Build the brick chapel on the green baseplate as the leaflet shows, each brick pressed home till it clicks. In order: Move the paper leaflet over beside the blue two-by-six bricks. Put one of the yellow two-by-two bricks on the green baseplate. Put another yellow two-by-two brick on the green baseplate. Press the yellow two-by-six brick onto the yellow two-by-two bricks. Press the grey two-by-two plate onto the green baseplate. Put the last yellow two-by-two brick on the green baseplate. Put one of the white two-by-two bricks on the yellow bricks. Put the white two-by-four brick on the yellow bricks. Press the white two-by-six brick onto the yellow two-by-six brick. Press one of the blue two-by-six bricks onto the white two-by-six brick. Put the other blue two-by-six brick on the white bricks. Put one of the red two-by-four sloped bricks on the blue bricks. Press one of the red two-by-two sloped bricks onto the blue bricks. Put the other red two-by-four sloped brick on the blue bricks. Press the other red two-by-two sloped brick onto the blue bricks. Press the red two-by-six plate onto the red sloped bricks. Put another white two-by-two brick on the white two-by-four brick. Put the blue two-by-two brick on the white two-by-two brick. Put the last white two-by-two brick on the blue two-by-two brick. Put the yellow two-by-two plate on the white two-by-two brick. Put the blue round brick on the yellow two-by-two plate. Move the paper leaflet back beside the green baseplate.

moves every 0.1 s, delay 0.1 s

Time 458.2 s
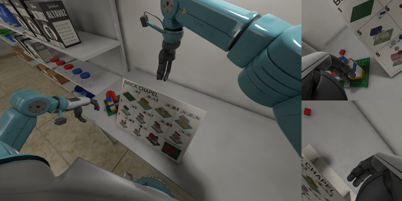C549 R510561340475580446534560573050t515514625i522580626m504579625e552520287 L420605324500600500459500409066t515494624i524412625m507412625e386587244 E519549

L460496486
L466497489
L475498492
L487499496
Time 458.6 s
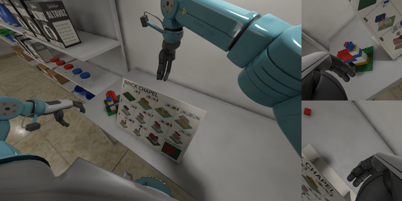C549 R510561340475580446534560573050t515514625i522580626m504579625e552520287 L405604319500600500459500409070t515496624i524411625m507410625e386585234 E519549

hold
L500500500
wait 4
L501500501
hold
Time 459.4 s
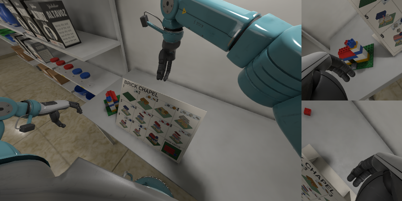C549 R510561340475580446534560573050t515514625i522580626m504579625e552520287 L403604318499600500459500409070t515496624i524411625m507410625e386585232 E519549

hold
hold
hold
hold
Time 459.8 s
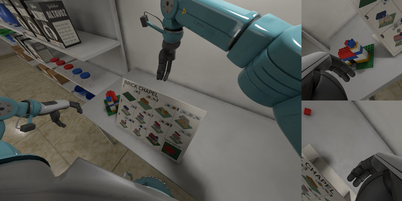C549 R510561340475580446534560573050t515514625i522580626m504579625e552520287 L403604318499600500459500409070t515496624i524411625m507410625e386585233 E519549

hold
hold
hold
hold
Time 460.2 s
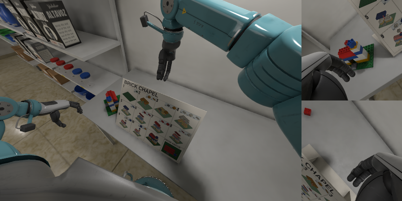C549 R510561340475580446534560573050t515514625i522580626m504579625e552520287 L403604318499600500459500409070t515496624i524411625m507410625e386585233 E519549

done
